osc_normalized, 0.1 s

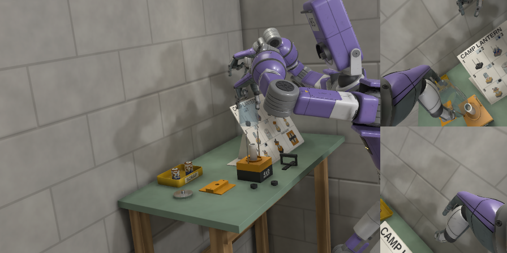R 465 -395 381, 32 -11 -94, 89 -30 34, 28, tips 16 17 124, 15 77 126, 6 44 74, -10 40 66. L 452 -102 298, 1 0 -100, -82 57 0, 47, tips 15 -5 125, 15 -89 126, 6 -45 63, -10 -43 56. Base. Camera 588 1597 643, 5 -97 -23, -99 -3 -11

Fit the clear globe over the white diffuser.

[0.000, 0.000, 0.000, 0.000, 0.000, 0.000, 0.42, 0.000, 0.000, 0.000, 0.000, 0.000, 0.000, 0.000, 0.000, 0.000, 0.000, 0.000, 0.000, -0.007, -0.016, -0.048, 0.000, 0.000, 0.000, 0.35, 0.000, 0.000, 0.000, 0.000, 0.000, 0.000, 0.000, 0.000, 0.000, 0.000, 0.000, 0.000, 0.000, 0.000, 0.000]
